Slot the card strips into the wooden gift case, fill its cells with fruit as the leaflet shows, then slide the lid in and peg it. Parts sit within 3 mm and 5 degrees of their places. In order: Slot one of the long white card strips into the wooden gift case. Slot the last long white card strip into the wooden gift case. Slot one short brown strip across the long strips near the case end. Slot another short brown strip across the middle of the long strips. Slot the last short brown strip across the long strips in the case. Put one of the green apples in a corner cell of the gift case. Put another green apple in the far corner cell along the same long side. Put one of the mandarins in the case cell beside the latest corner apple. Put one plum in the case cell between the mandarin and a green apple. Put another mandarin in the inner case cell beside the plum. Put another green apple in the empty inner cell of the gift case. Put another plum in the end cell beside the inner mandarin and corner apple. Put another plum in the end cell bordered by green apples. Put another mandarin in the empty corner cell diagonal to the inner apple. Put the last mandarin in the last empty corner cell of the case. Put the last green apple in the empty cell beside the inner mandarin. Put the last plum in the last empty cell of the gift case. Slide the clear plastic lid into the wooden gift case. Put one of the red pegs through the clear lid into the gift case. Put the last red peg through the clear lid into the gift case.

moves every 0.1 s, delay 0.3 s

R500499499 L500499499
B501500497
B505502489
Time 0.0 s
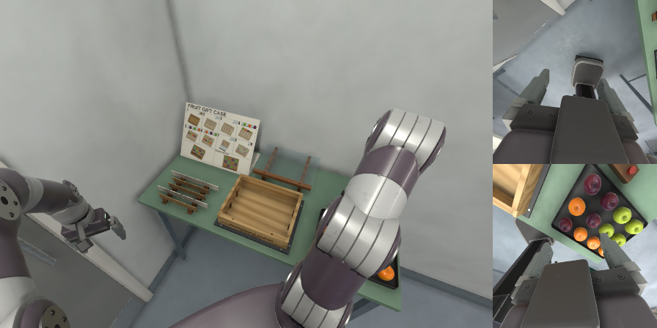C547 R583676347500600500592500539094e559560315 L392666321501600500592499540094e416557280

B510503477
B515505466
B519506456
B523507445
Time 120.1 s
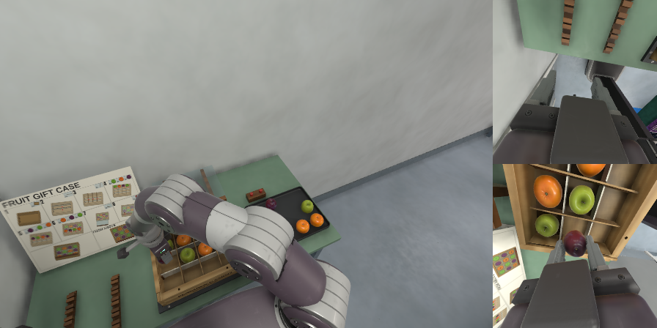C547 R426701325501600500571500430043e467588305 L376685257501600500592499540070e400562250

R501509500
R501503499500500501503
hold
hold
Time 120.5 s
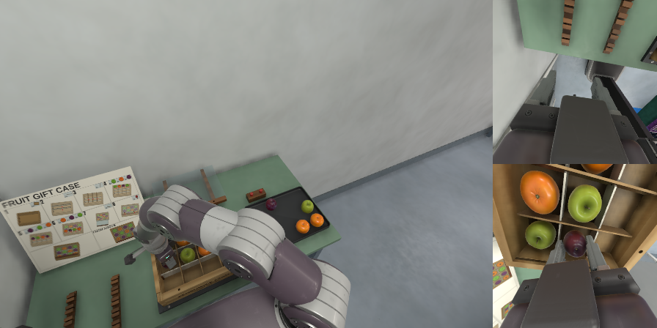C547 R426712325501600500571500430043e465598307 L376685257501600500592499540070e400562250

hold
R501500500500500500503
hold
R502497500
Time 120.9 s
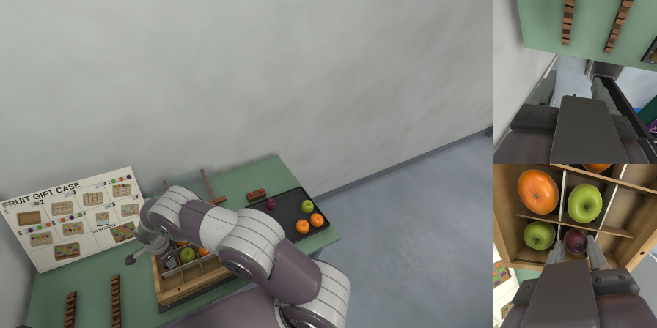C547 R426713325500600500571500430046e464599307 L376685257501600500592499540070e400562250

R502485499
R504474500
R515468503
R528469507500499500503
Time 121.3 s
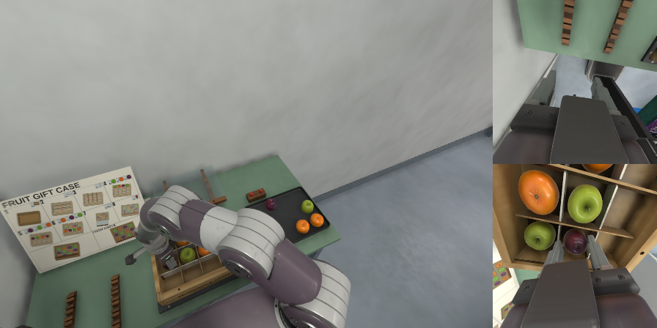C547 R426712325500600500571500430049e465599307 L376685257501600500592499540070e400562250

R542480511500498500500
R551493514500498499500
R555501515500497499500
R554502516500497499503
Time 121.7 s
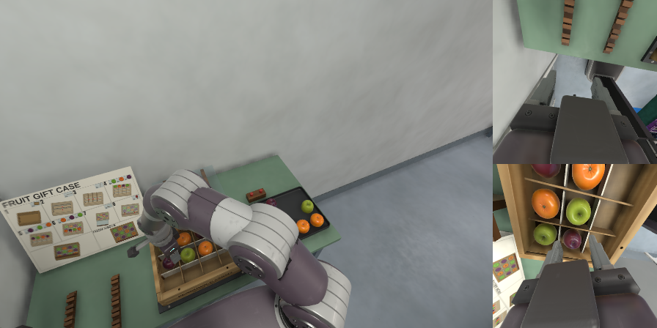C547 R433700328499600500572501431052e470587307 L376685257501600500592499540070e400562250

R555502516500497499500
R555501515500498499500
R554501514500498499500
R554502515500498499504
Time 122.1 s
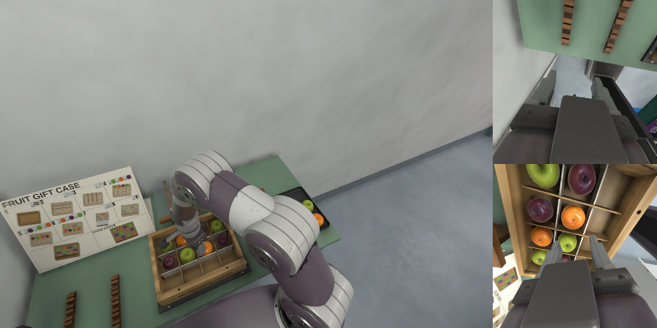C547 R455700334499600500575500433055e480580313 L376685257501600500592499540070e400562250

R554502515501497499500
R555502515501497499500
R555502515500497499500
R554502516500498499503
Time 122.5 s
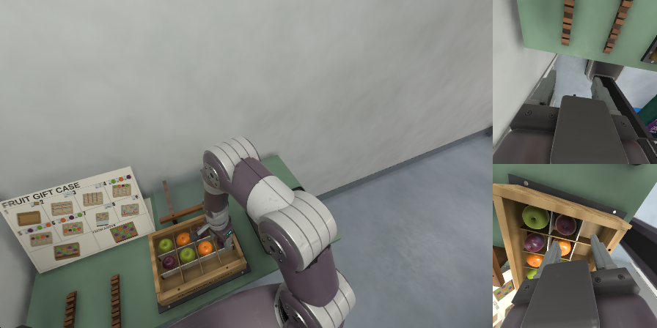C547 R476701341499600499577500436059e491578320 L375685257501600500592499540070e400562250

R554501516500498499500
R554501515501497499500
R554502515501497499500
R554502515501498499504
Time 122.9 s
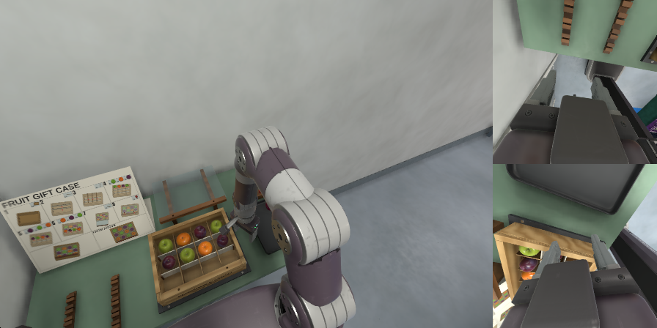C547 R498701348499600499579500439062e506577327 L375685257501600500592499540070e400563249

R554502516500498499500
R554501516500497499500
R555502516500497499500
R554502516501497499503
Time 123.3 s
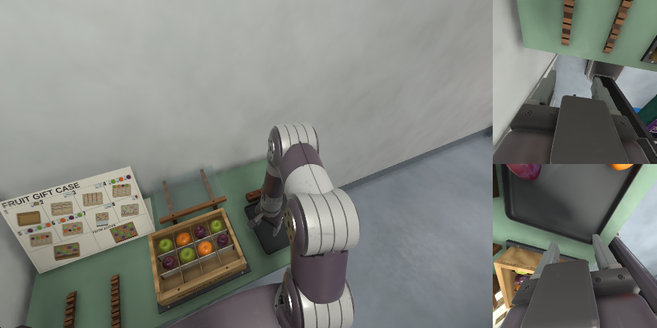C547 R520702354499600500581501442066e521578333 L375685257501600500592499540070e400562249

R553502515
R551501515500498499500
R543501513500498499500
R533501509
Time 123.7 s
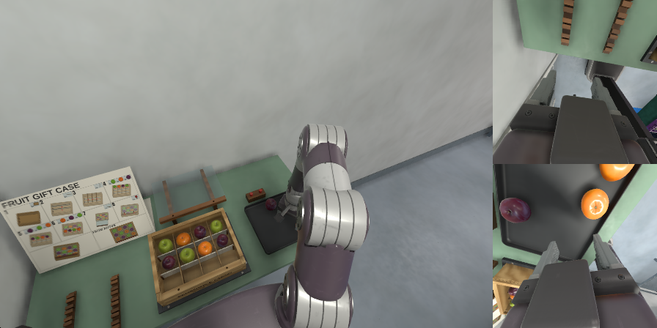C547 R542703361499600500584501445069e537580335 L375685257501600500592499540070e399562249

R518500504
hold
R501499500500499499500
hold
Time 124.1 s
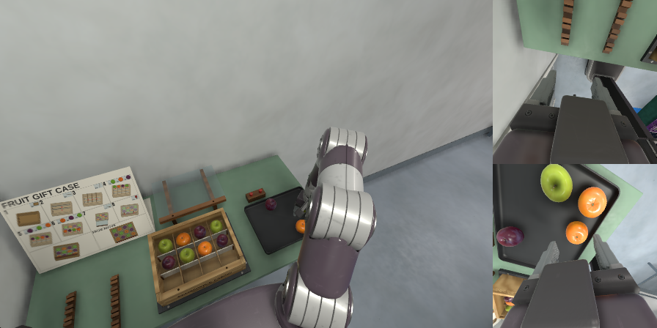C547 R558704366499600500585501447069e548583336 L375685257501600500592499540070e399562249

hold
hold
hold
R499499499
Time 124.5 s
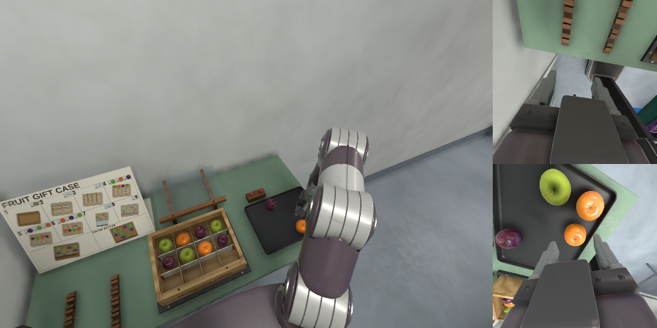C547 R559704366500600500585500448069e549584336 L375685257501600500592499540070e399562249

hold
hold
hold
R500508499
R500517499
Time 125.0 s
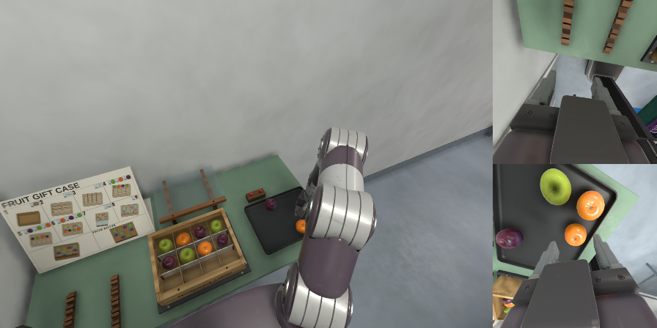C547 R558704366500600500585500448069e549583336 L375685257501600500592499540070e399562249

R500523499
R501523499
R501522499
R500517499
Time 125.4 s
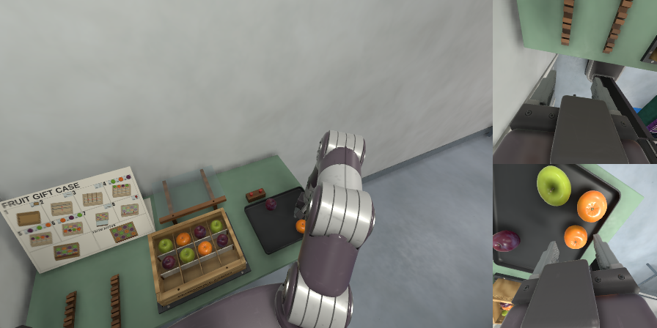C547 R558708366500600499585500448069e549586337 L375685257501600500592499540070e399562249

R500510499
R500503499
hold
R500498498501500500479
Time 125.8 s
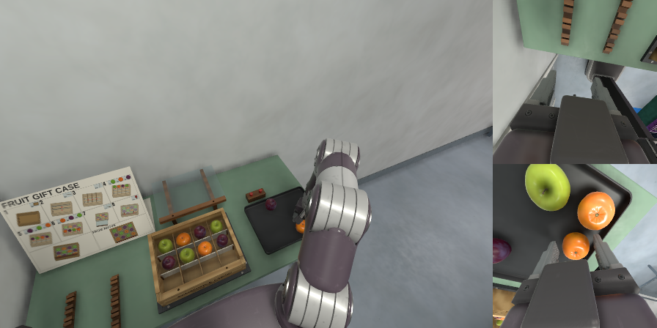C547 R558717366500600499585500448069e550594340 L375685257501600500592499540070e399562249

R500499499
hold
hold
R500497499
